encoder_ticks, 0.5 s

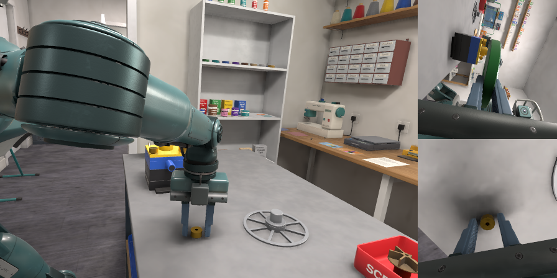R joints 99 60 -114 109 -90 74 -17, 426 -289 18, -1 0 -100, 90 -43 -1, 35. L joints 85 49 -119 45 16 105 155, 504 303 141, -15 -99 1, 1 0 100, 16. Torso joints 365. Base. Camera 203 -714 323, 48 85 -22, 88 -48 6
3179,2732,755,3285,1023,2893,1855,35,3014,2604,690,2558,2225,3246,3807,16,365,0,0,2048

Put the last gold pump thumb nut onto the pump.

3179,2732,755,3285,1023,2893,1849,0,3014,2604,690,2558,2225,3246,3807,14,365,0,0,2048
